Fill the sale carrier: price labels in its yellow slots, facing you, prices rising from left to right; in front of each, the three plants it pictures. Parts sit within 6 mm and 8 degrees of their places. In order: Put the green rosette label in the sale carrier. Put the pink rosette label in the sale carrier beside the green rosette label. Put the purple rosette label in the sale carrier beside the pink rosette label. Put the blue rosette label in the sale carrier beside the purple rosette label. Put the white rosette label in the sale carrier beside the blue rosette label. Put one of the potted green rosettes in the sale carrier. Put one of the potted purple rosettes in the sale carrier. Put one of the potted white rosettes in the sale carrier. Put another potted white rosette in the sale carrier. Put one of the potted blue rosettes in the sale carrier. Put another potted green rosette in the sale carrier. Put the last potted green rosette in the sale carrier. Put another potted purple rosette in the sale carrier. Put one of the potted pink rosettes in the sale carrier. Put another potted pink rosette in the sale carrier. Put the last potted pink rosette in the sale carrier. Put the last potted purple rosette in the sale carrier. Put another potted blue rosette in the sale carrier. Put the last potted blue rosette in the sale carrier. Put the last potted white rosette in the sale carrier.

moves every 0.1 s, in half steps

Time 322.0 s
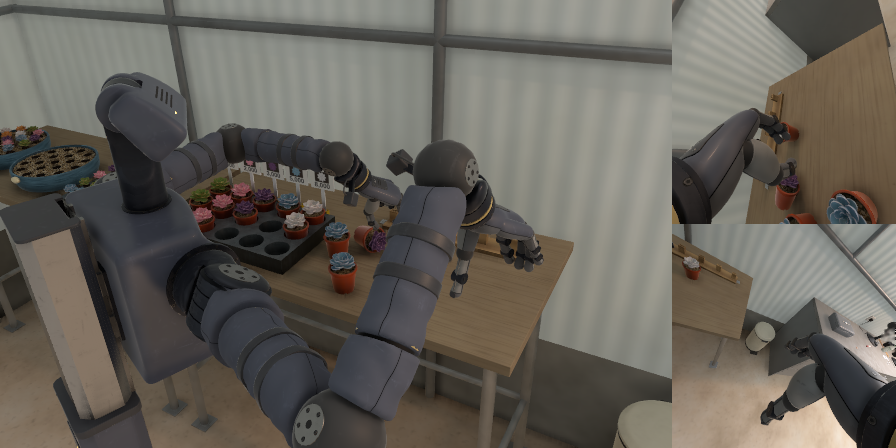C530 R544624424500600500581500559096t515488623i521606624m504606625r487607622l472604602e492624355 L516676554498596527400500492029t516473622i523430624m506428624r490457556l478458551e430634587

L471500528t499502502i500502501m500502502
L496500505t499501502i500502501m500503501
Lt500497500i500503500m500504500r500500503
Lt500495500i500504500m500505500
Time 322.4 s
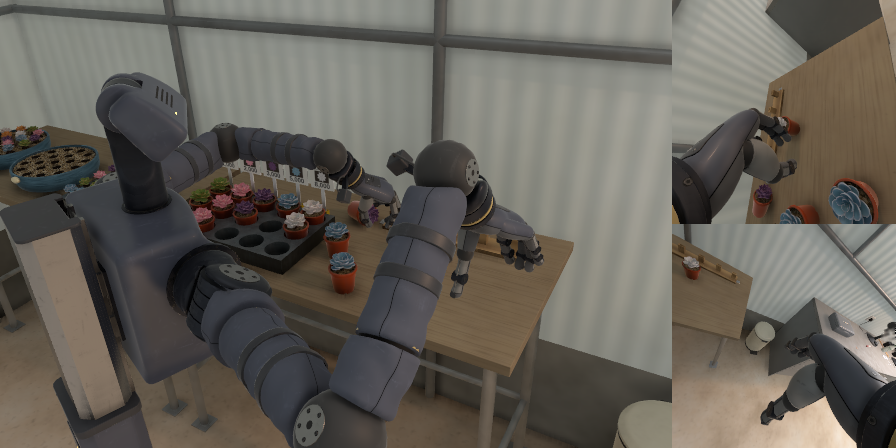C530 R545624424500600500581500559096t515488623i521606624m504606625r487607622l472604602e492624355 L514676556498596527400500493027t515474624i523432625m506431625r490460566l479461560e425634589

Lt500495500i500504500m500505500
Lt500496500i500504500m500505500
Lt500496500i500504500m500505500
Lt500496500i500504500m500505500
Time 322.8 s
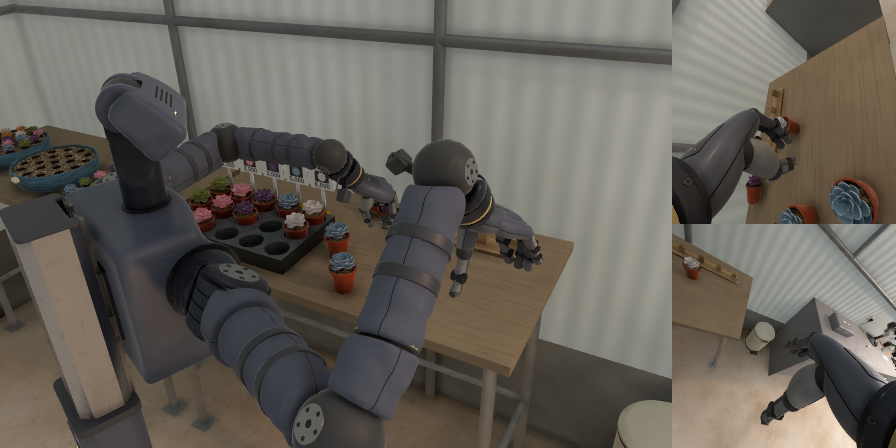C530 R544624424500600500581500559096t515488623i521606624m504606625r487607622l472604602e492624355 L514676556498596527400500492016t515468624i523437625m506437625r490460566l479461560e426634589

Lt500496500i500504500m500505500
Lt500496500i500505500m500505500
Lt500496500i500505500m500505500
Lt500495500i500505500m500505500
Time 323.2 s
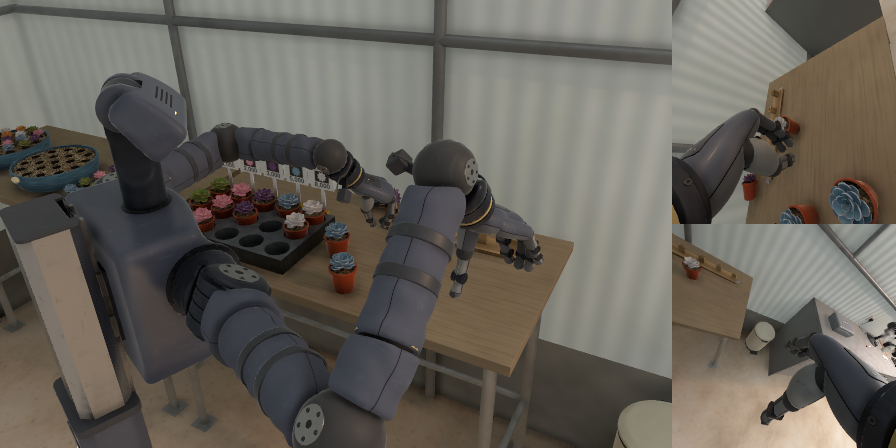C530 R544624424500600500581500559096t515488623i521606624m504606625r487607622l472604602e492624355 L514676556498596527400500492005t515464624i523443625m506444625r490460566l479461560e426634589

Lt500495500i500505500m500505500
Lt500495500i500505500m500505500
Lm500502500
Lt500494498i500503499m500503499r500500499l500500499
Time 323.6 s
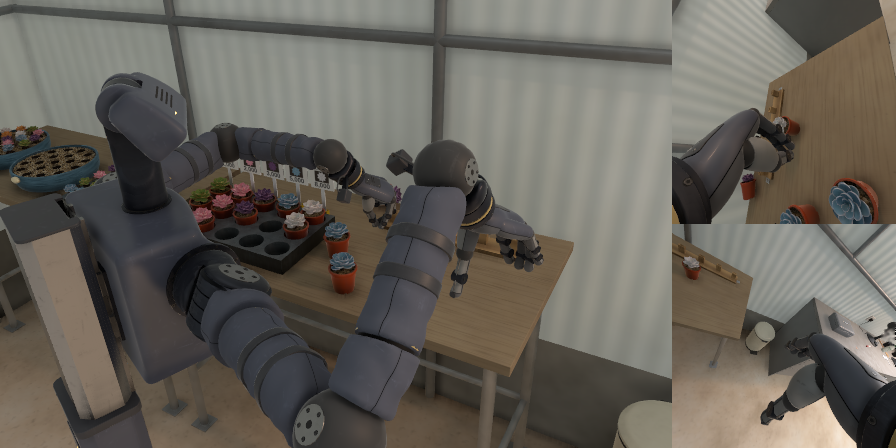C530 R544624424500600500581500559096t515488623i521606624m504606625r487607622l472604602e492624355 L514676556498596527400500492000t515459625i524448626m506448626r490460566l479461560e426634589

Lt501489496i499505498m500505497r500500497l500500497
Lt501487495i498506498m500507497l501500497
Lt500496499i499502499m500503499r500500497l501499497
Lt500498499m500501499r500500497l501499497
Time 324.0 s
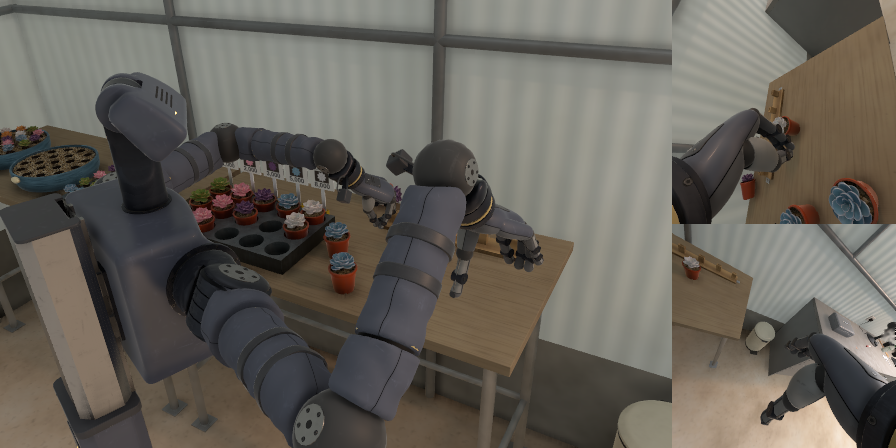C530 R544624424500600500581500559096t515488623i521606624m504606625r487607622l472604602e492624355 L514676556498596527400500492000t515457624i523448625m506450625r490460562l479461556e426634589

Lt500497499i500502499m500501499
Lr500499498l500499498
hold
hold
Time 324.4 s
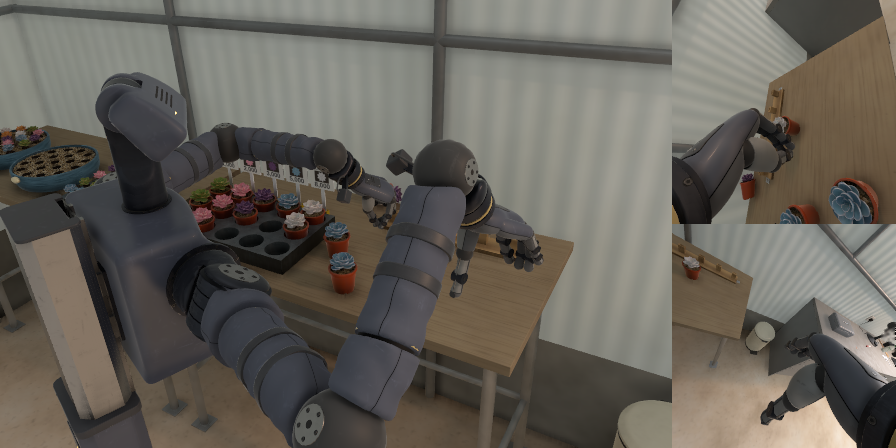C530 R544624424500600500581500559096t515488623i521606624m504606625r487607622l472604602e492624355 L514676556498596527400500492000t515457624i524448625m507449625r491459560l479460554e426634589

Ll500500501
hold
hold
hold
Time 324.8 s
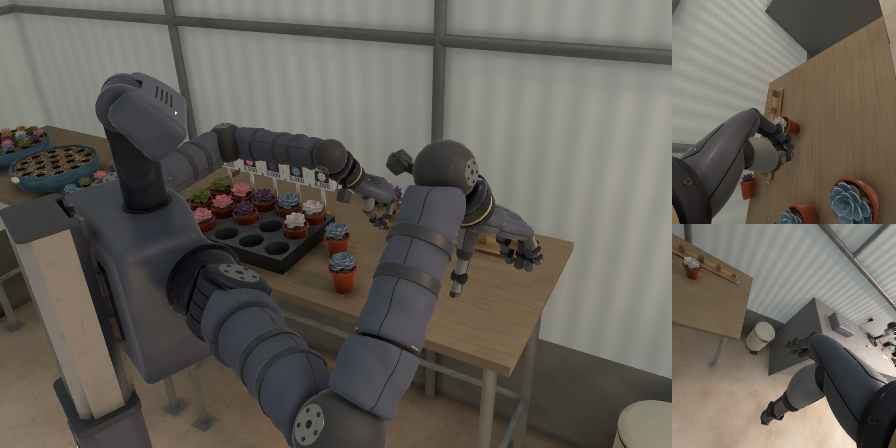C530 R544624424500600500581500559096t515488623i521606624m504606625r487607622l472604602e492624355 L514676556498596527400500492000t515457624i524448625m507449625r491459560l479460555e426634589

hold
hold
B507500498
B520500495
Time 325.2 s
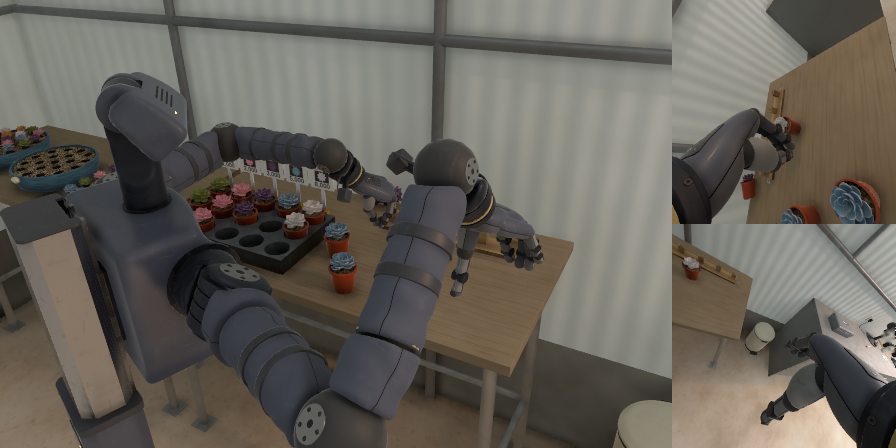C530 R545624425500600500581500559096t515488623i521606624m504606625r487607622l472604602e493624356 L515675557498596527400500492000t515457624i524448625m507449625r491459560l479460555e426634590

B535500490
B547499485
B554499483
B557499484
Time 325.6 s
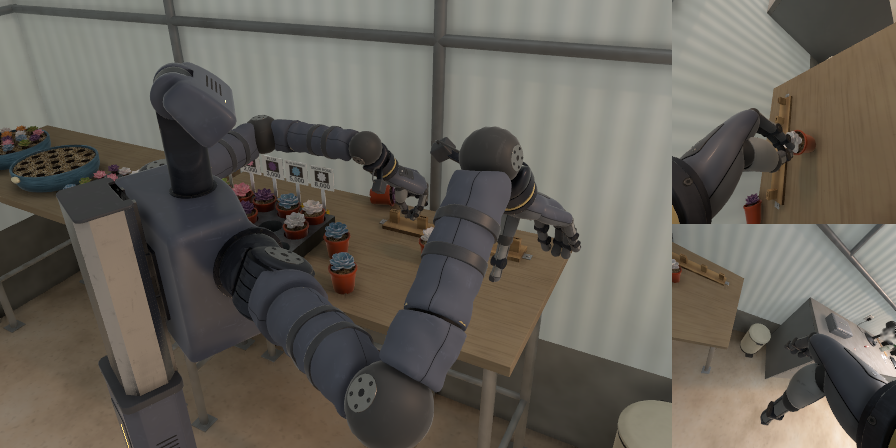C530 R563624433500600500583500556096t515488623i521606624m504606625r487607622l472604602e505624364 L537676566499596527400500496000t515457624i524448625m507449625r491459560l479460555e446634600

B555499485
B548499486
B538499490
B525499494
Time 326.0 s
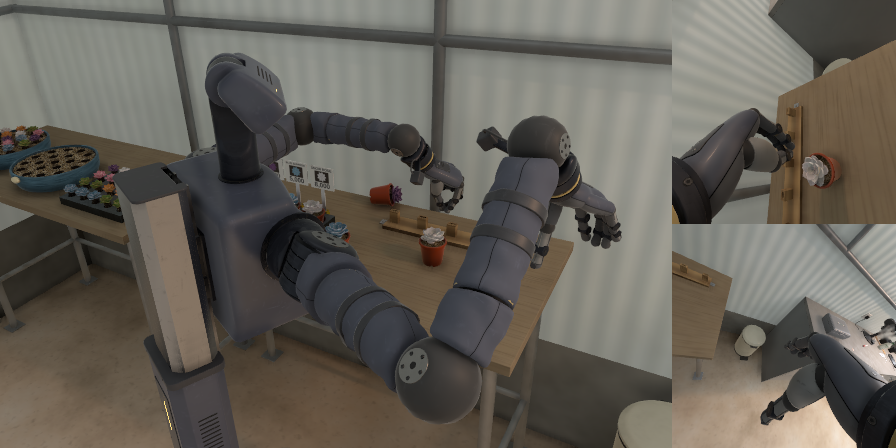C530 R578625439500600500585501553096t515488623i521606624m504606625r487607622l472604602e519624373 L557676573499596527400499500000t515457624i524448625m507449625r491459560l479460555e469634611

hold
hold
hold
hold
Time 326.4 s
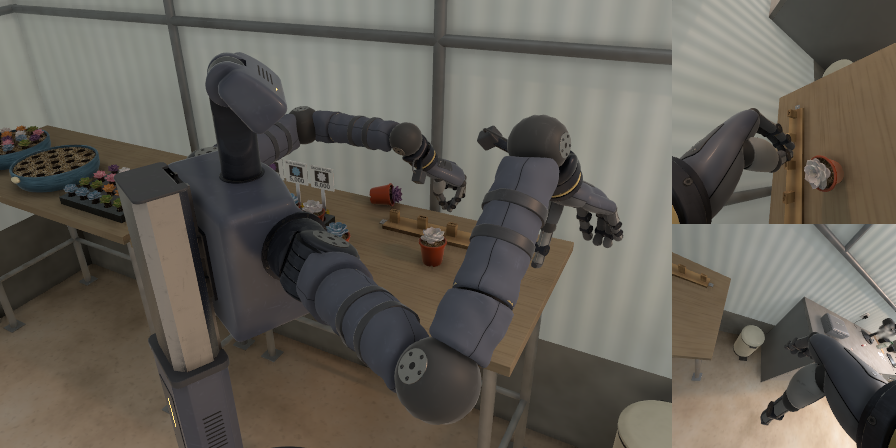C530 R577624438500600500585500553096t515488623i521606624m504606625r487607622l472604602e520624374 L557675572500596527400500500000t515457624i524448625m507449625r491459560l479460555e472634612

hold
hold
hold
hold
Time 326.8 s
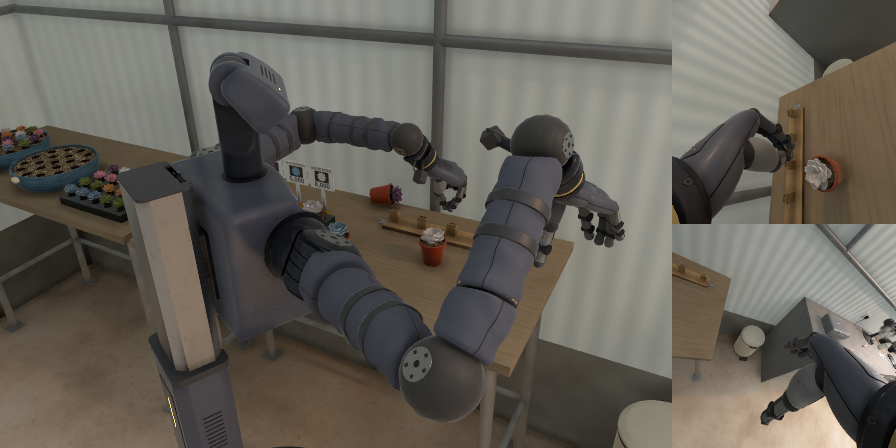C530 R578624439500600500585500553096t515488623i521606624m504606625r487607622l472604602e521624374 L557676573500596527400500500000t515457624i524448625m507449625r491459560l479460555e471634612

hold
hold
L498500513500498500500t500497500i500501500r499500500 B500500500
L493500528502494501500t499509502i501490502m500490502r499500502l500501501
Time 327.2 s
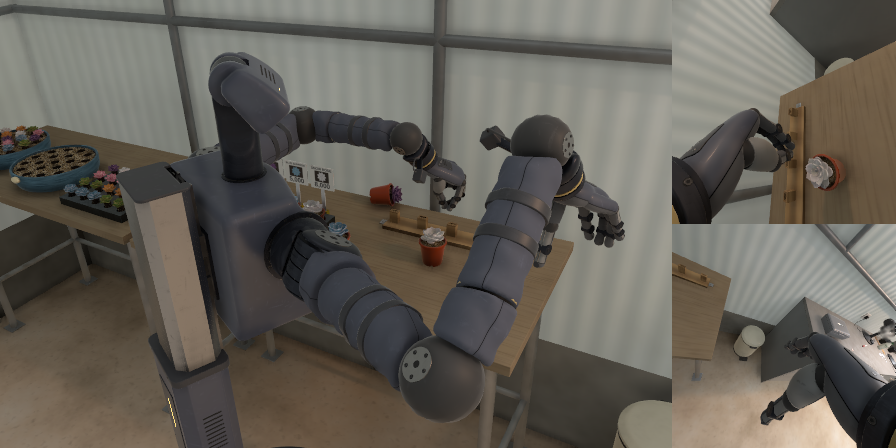C530 R578624439500600500585500553096t515488623i521606624m504606625r487607622l472604602e521624374 L557676575499596527400500498000t515458624i524448625m507449625r490459560l479460555e471634613

L488500548506484501500t499531503i503471503m502469503r500500504l500500502
L486500565511474501500t500541501i502462501m502460501r500500504l500500502
L485500571513470500500t500539498i500466498m499463498r500500504l500500502
L486500569513468500500i497478497r500500502l500500502
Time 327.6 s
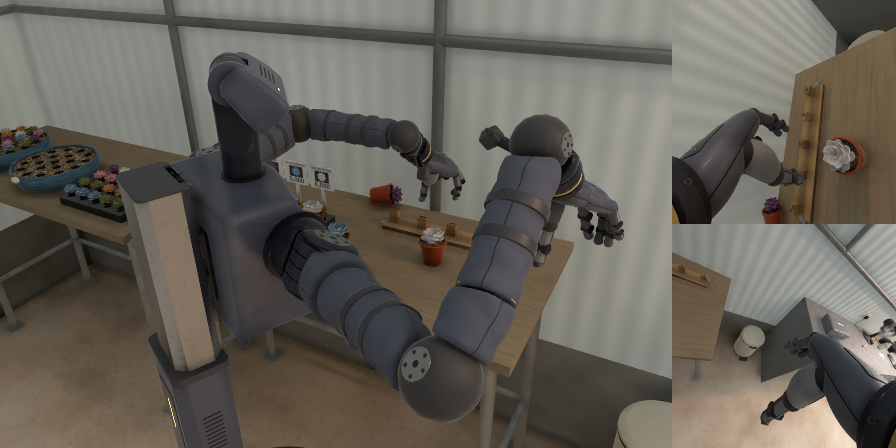C530 R578624439500600500585500553096t515488623i521606624m504606625r487607622l472604602e521624374 L554676589493594534402500479077t515499626i526408627m507406626r490459565l478460558e467634615

L487500567513468502500t500511498r500500502e494492504
L488500565513468502500l501500501e500490500
L487500563513468502500m500499500l501501501e504492497
L488502561513468500500e506496496
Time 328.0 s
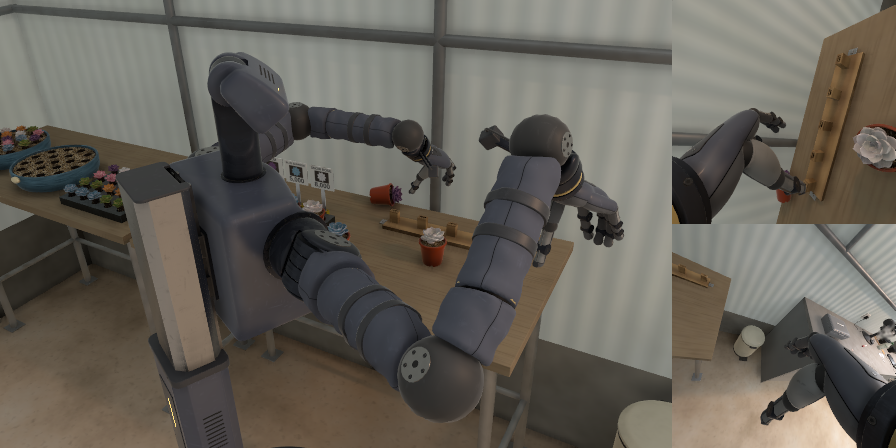C530 R578624439500600500585500553096t515488623i521606624m504606625r487607622l472604602e521624374 L550676604483590540410503456090t515506624i523401625m506401625r490459566l479460559e467632615

L489500559513468500500e506498496
L489500559514468503500e506498496
L489500559514468503500e512500493
L489502559513468500500e512500493
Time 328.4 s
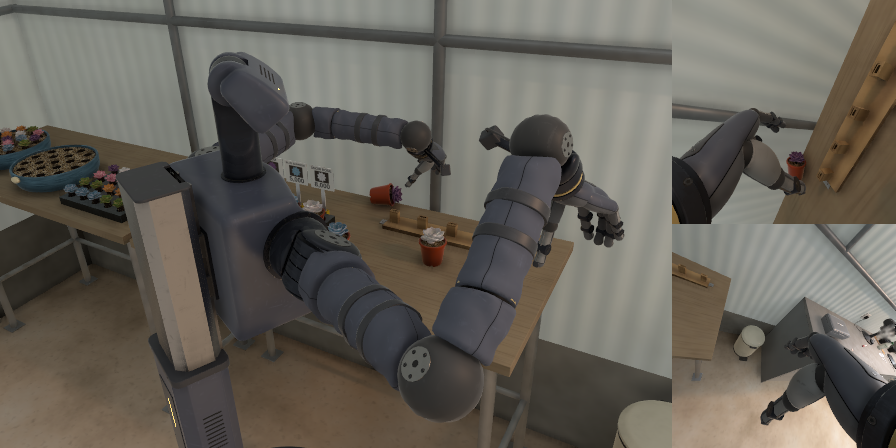C530 R578624439500600500585500553096t515488623i521606624m504606625r487607622l472604602e521624374 L548676617472586543424508435090t515506624i523401625m506401625r490459566l479461560e468632614

L489502559513468500500
L489500559513468502500
L488504561513468502500
L487506563513468500500
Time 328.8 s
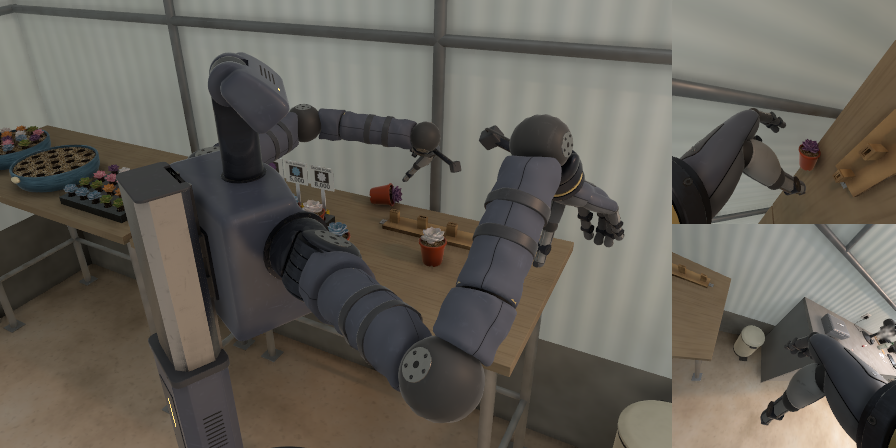C530 R578624439500600500585500553096t515488623i521606624m504606625r487607622l472604602e521624374 L545676631460581542443514419090t515506624i523401625m506401625r490459566l479461560e471633612

L487508567513468500500
L489512568513468502500
L487524572514468503500e528512480
L485536575513470500500
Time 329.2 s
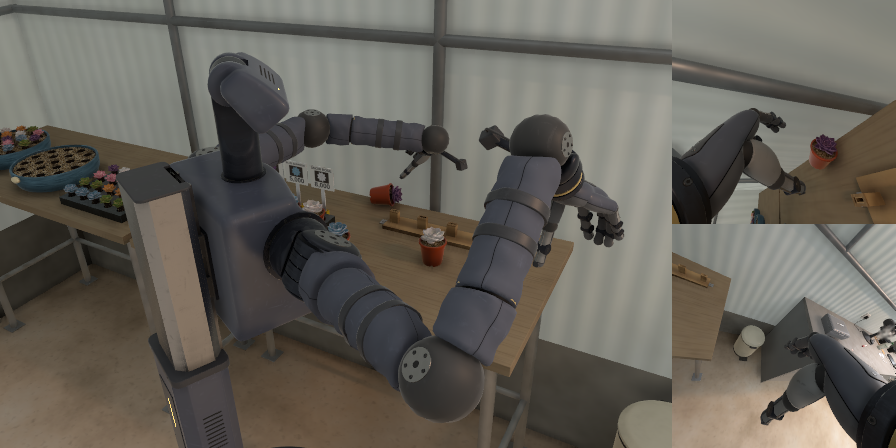C530 R578624439500600500585500553096t515488623i521606624m504606625r487607622l472604602e521624374 L541680646449577539464522409090t515506624i523401625m506401625r490459566l479461560e476635609

L486554569512476499500
L487572558508482502500
L492576539
L497568519503498499500
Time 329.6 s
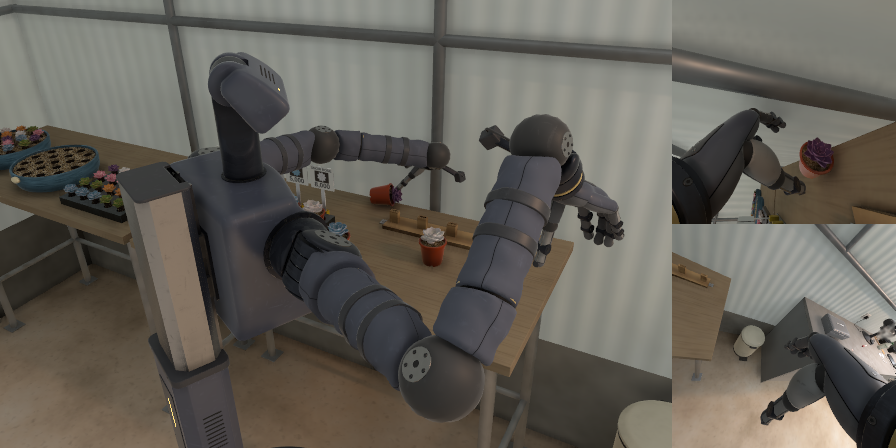C530 R578624439500600500585500553096t515488623i521606624m504606625r487607622l472604602e521624374 L539695657444575536475526407090t515506624i523401625m506401625r490459566l479461560e482644603

L499552506
L500534500
L500516500
hold
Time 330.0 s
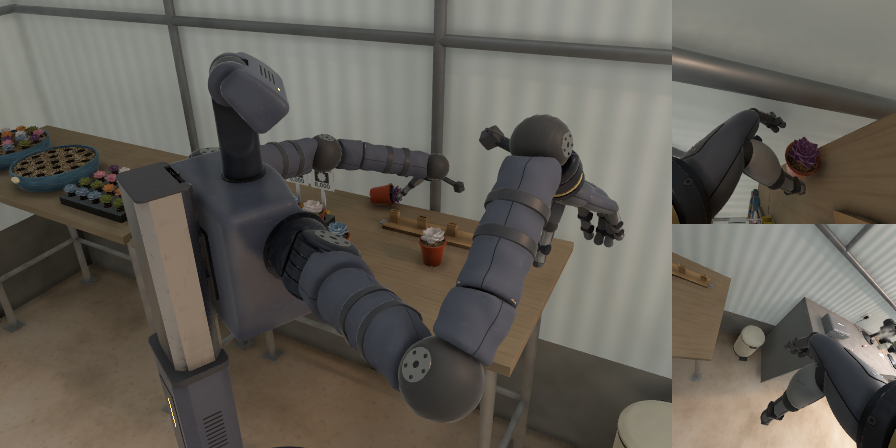C530 R578624439500600500585500553096t515488623i521606624m504606625r487607622l472604602e521624374 L539701658445575537475527407090t515506624i523401625m506401625r490459566l479461560e483649601

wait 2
L494508504t500499500i500501500m500501500
L487516509498500499500
L479528516497498501500
L472536522497498501500
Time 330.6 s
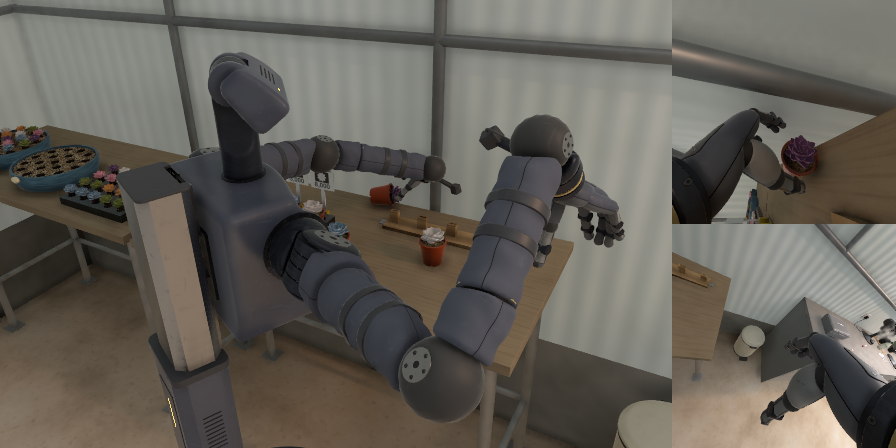C530 R578624439500600500585500553096t515488623i521606624m504606625r487607622l472604602e521624374 L536705660444575536476526407088t515505624i523402625m506401625r490459566l479461560e481651602

L473534518497498501500
L478526514497498501500t500496500i500504500m500504500
L483518512t500495500i500505500m500505500
L488514507498500499500t500495500m500505500
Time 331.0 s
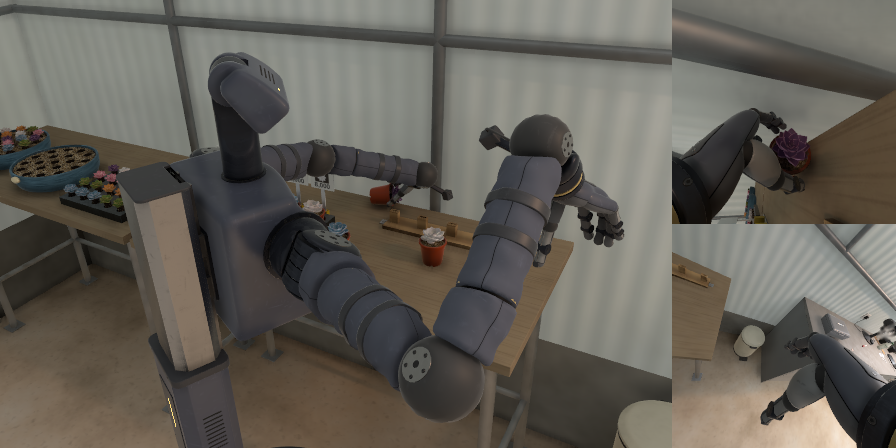C530 R578624439500600500585500553096t515488623i521606624m504606625r487607622l472604602e521624374 L531711663443575534477524406081t515501624i523406626m506405625r490459566l479461560e478654604

L494508504t500495500i500504500m500505500e498496504
Lt500495500i500504500m500505500
L500500500t500495500i500505500m500505500
Lt500496500i500504500m500505500
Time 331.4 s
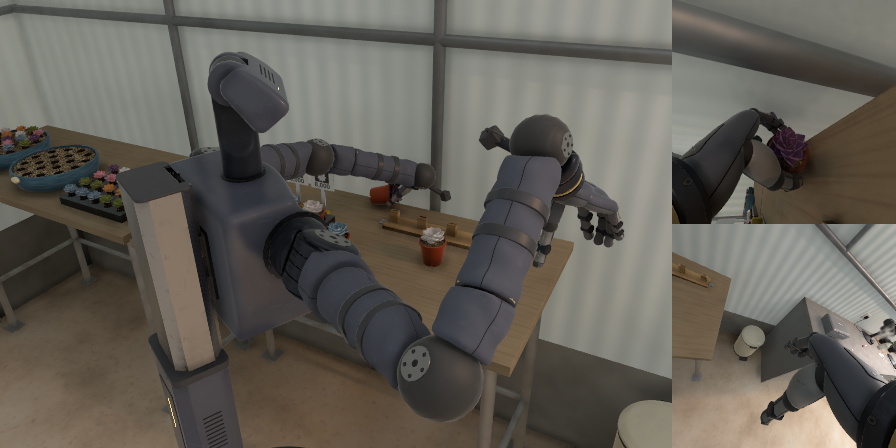C530 R578624439500600500585500553096t515488623i521606624m504606625r487607622l472604602e521624374 L530712664444576533477524406070t515496624i523411625m506411625r490459566l479461560e478653605

Lt500496500i500505500m500505500
Lt500501500i501500500m500505500
L500502500t500501500i500499500m500505500
Lt500497500i500501500m500501500
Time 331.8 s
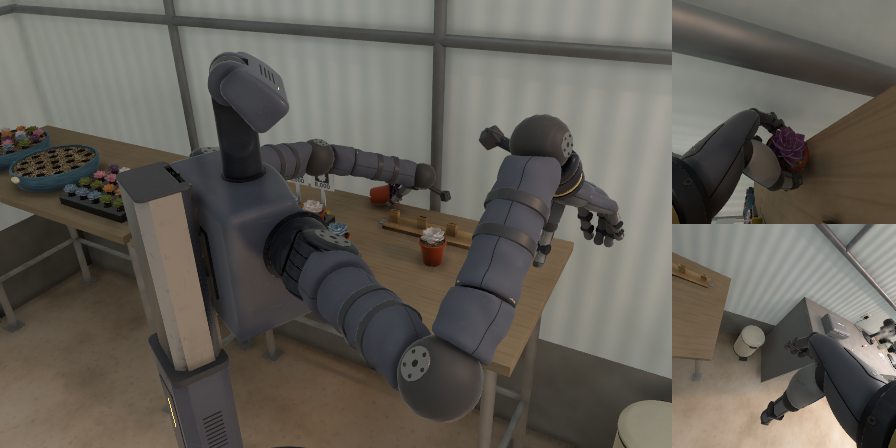C530 R578624439500600500585500553096t515488623i521606624m504606625r487607622l472604602e521624374 L530713664444576533477524406067t515496624i524412625m506416625r490459566l479461560e478653604

Lt500488500i500505500m500503500r500500498l500500499
Lt501481499i500509500m500505499r500500497l500500497
Lt501481499i499509500m500508499l501500497
Lt501482499i499510500m500510499r500500497
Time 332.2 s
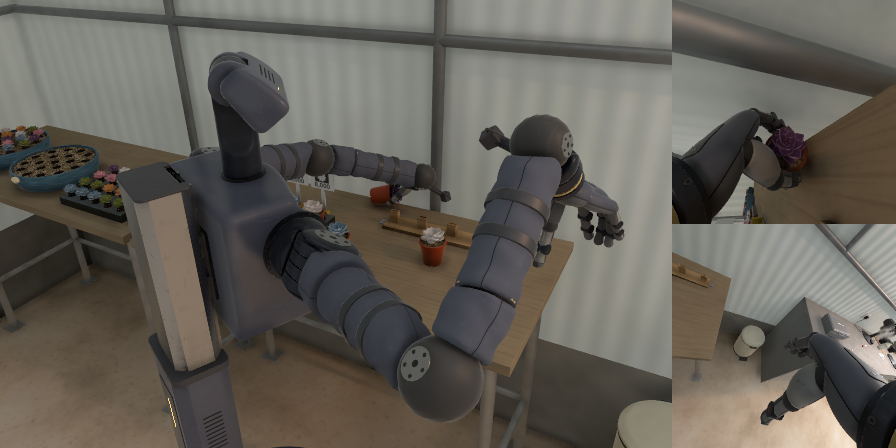C530 R578624439500600500585500553096t515488623i521606624m504606625r487607622l472604602e521624374 L530713664444576533477524406063t515492624i524413625m506415625r490460564l479461557e478654604

Li499511500r500500497l501499498
Ll500500498
Lt501482499m500510498r500500497l500500498
L500490500l500500498
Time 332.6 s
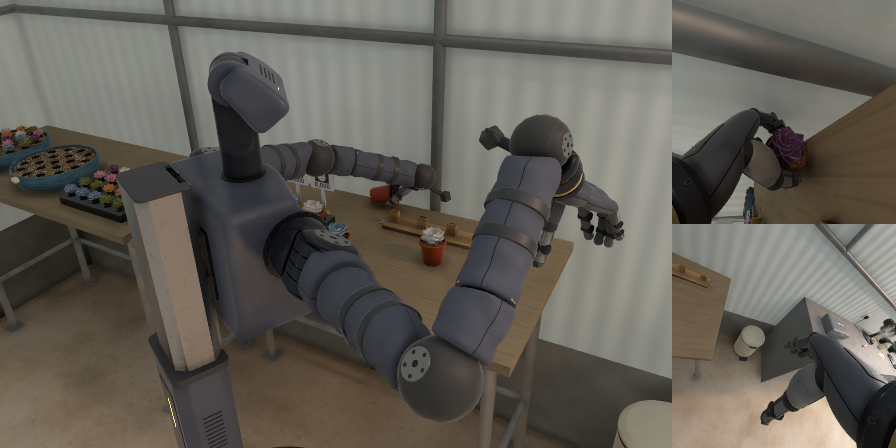C530 R578624439500600500585500553096t515488623i521606624m504606625r487607622l472604602e521624374 L530713664444576533476524406063t515492624i524414626m506416626r490460561l479461555e478654604

L498476499
L497458501m500509498r500499497l500499498
L500444500497502496500
L499426493490508488500
